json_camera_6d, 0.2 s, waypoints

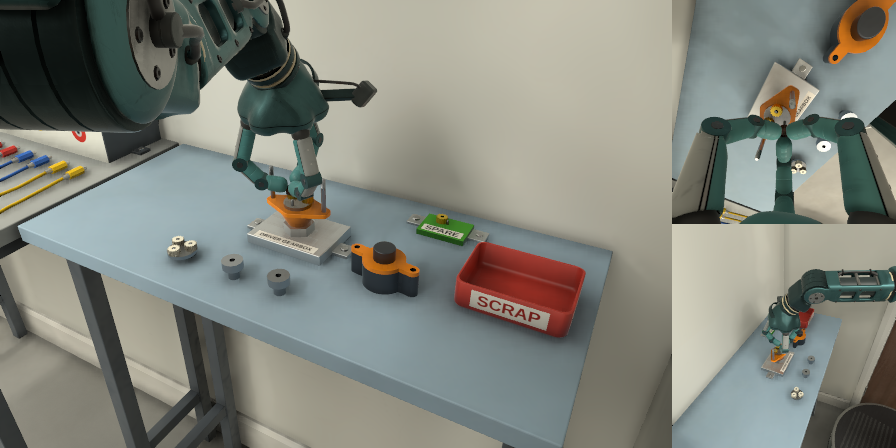R -54 -41 676, 5 82 57, -49 52 -70, 8, tips 0 -12 136, 11 6 136, -11 6 136. Base. Camera 393, -1 -85 -52
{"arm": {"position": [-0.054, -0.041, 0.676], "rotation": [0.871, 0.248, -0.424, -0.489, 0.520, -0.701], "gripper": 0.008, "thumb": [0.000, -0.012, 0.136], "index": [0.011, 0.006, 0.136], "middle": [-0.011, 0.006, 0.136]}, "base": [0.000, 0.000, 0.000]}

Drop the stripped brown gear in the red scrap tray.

{"arm": {"position": [-0.054, -0.055, 0.667], "rotation": [0.871, 0.248, -0.424, -0.489, 0.518, -0.701], "gripper": 0.000, "thumb": [0.000, -0.011, 0.134], "index": [0.007, 0.003, 0.133], "middle": [-0.007, 0.003, 0.133]}, "base": [0.000, 0.000, 0.000]}
